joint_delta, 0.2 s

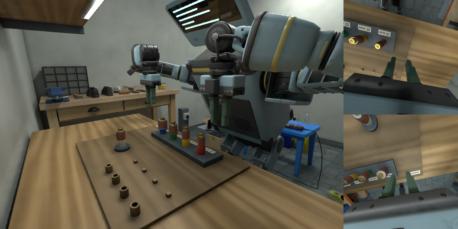R joints 138 46 -88 122 -73 96 77, 411 -180 167, 1 -1 -100, 0 -100 1, 28. L joints 129 52 -78 124 105 -103 -106, 410 218 168, 1 0 -100, 1 100 0, 28. Torso joints 351. Base. Camera 780 526 308, -55 -80 -25, -82 57 -3

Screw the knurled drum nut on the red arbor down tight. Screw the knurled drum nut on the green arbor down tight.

done
